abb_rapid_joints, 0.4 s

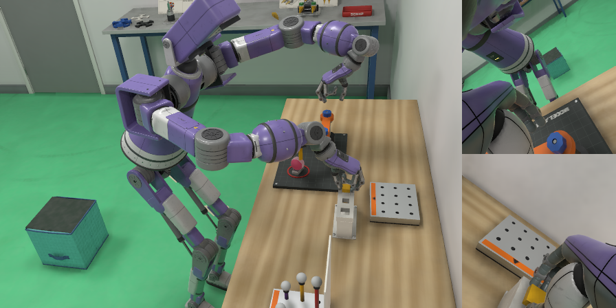R joints 115 26 -96 79 -119 55 -131, 655 -51 100, 1 0 -100, 97 25 1, 19, tips 15 30 124, 23 63 125, 6 63 125, -10 40 61. L joints 135 42 -112 62 130 -115 -137, 495 298 206, 0 0 -100, 93 37 0, 44, tips 15 -17 124, 24 -77 125, 6 -77 125, -10 -40 66. Torso joints 408. Base. Camera 957 -1116 970, -46 70 -55, 87 48 -12
T_ROB_R: MoveAbsJ [115.0,26.0,-95.8,79.2,-119.2,55.2,-130.6], vmax, fine, tool0;
T_ROB_R: g_MoveTo 18.6;
T_ROB_R: Set_thumb [15.2,29.8,124.0];
T_ROB_R: Set_index [23.4,63.3,125.4];
T_ROB_R: Set_middle [5.7,63.5,125.0];
T_ROB_R: Set_ring [-10.3,40.0,60.8];
T_ROB_L: MoveAbsJ [134.5,41.7,-112.2,61.7,130.2,-114.6,-136.7], vmax, fine, tool0;
T_ROB_L: g_MoveTo 44.3;
T_ROB_L: Set_thumb [15.1,-17.3,124.0];
T_ROB_L: Set_index [23.5,-76.8,125.2];
T_ROB_L: Set_middle [6.1,-76.5,124.9];
T_ROB_L: Set_ring [-10.0,-40.4,66.0];
Set_torso [408.3];
Set_base [0.0,0.0,0.0];

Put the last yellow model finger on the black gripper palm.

T_ROB_R: MoveAbsJ [118.9,26.5,-93.9,80.1,-115.3,59.0,-132.7], vmax, fine, tool0;
T_ROB_R: g_MoveTo 4.1;
T_ROB_R: Set_thumb [17.2,50.4,117.4];
T_ROB_R: Set_index [21.8,51.7,121.1];
T_ROB_R: Set_middle [5.3,52.9,120.9];
T_ROB_R: Set_ring [-10.3,41.0,57.8];
T_ROB_L: g_MoveTo 44.1;
T_ROB_L: Set_thumb [14.9,-17.3,124.0];
T_ROB_L: Set_index [22.7,-76.8,125.0];
T_ROB_L: Set_middle [6.1,-76.4,124.9];
T_ROB_L: Set_ring [-10.0,-40.5,65.6];
Set_base [-0.1,-0.2,0.0];
